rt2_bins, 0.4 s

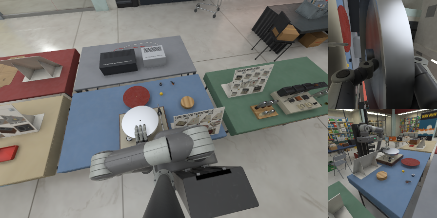R 287 279 201, 97 3 23, -23 -1 97, 1, tips 0 -19 175, 30 5 177, 0 6 176, -30 5 176. Base. Head -10 63. Camera 2 147 1027, 45 -8 -89, -17 -98 0

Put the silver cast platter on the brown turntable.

0 117 149 110 128 128 148 255 128 128 128 128 128 128 128 128 128 128 128 128 128 128 128 128 128
